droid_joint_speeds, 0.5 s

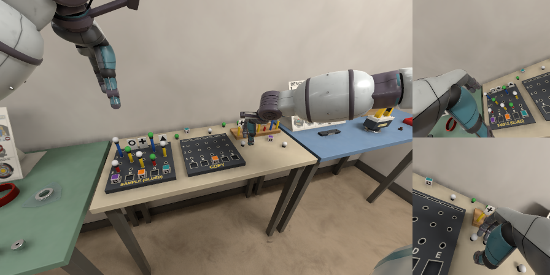R joints -6 106 19 109 58 -52 77, 694 -561 897, 1 1 -100, 86 -51 0, 38, tips 21 29 153, 34 88 155, 9 87 154. L joints 118 19 -54 105 55 -115 65, 717 -41 1208, 0 0 -100, -100 0 0, 119, tips 22 14 152, 30 -130 154, 6 -130 154. Torso joints 382. Base. Camera 229 -45 1350, 71 -42 -56, -50 -86 0

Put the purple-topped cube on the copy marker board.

[0.08, -0.13, -0.07, -0.40, 0.16, 0.05, -0.28, 0.68, 0.000, 0.000, 0.000, 0.000, 0.000, 0.000, 0.000, 0.000, 0.000, 0.00, 0.00, 0.00, 0.00, 0.00, 0.00, 0.00, 0.00, 0.000, 0.000, 0.000, 0.000, 0.000, 0.000, 0.000, 0.000, 0.000, 0.000, 0.000, 0.000, 0.000]
